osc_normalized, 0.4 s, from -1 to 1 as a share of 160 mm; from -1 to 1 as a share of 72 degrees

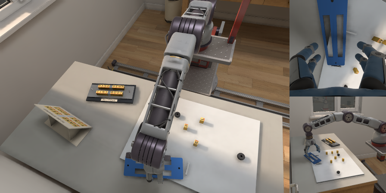R 1031 29 74, -13 -1 -99, -94 -32 13, 100, tips 18 -58 147, 18 58 147, -18 58 147, -18 -58 147. Camera 1184 108 758, -50 -29 -82, -39 92 -8

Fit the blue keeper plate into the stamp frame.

[0.018, 0.037, -0.133, -0.004, 0.008, -0.001, -0.59, 0.000, 0.000, 0.000, 0.000, 0.000, 0.000, 0.000, 0.000, 0.000, 0.000, 0.000, 0.000]
